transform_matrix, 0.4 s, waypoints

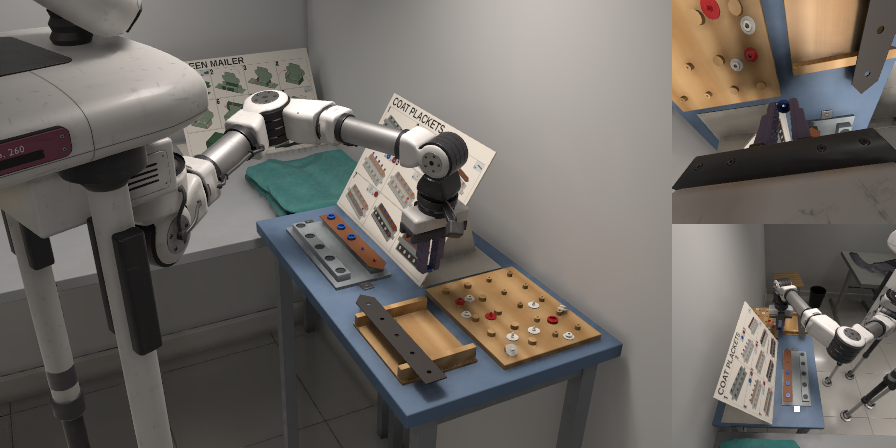R 661 -225 77, 5 11 -99, -95 31 -1, 17. Camera -254 -898 741, 63 63 -46, 70 -71 -1
matrix: -0.310 -0.949 0.051 0.661 -0.943 0.314 0.113 -0.225 -0.124 -0.013 -0.992 0.077; gripper: 0.017

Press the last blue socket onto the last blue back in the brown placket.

matrix: -0.312 -0.949 0.034 0.675 -0.943 0.314 0.110 -0.099 -0.115 0.002 -0.993 0.075; gripper: 0.000
